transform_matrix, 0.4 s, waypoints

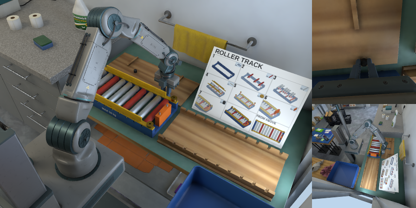R 590 -46 23, 0 0 -100, -2 -100 0, 17. Base. Camera -247 -539 912, 59 39 -70, 56 -83 1
matrix: 1.000 -0.019 0.005 0.590 -0.019 -1.000 0.001 -0.046 0.005 -0.001 -1.000 0.023; gripper: 0.017
base: 0.000 0.000 0.000

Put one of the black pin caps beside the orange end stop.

matrix: 0.994 -0.107 0.005 0.586 -0.107 -0.994 0.001 -0.049 0.005 -0.002 -1.000 0.066; gripper: 0.000
base: 0.000 0.000 -0.001
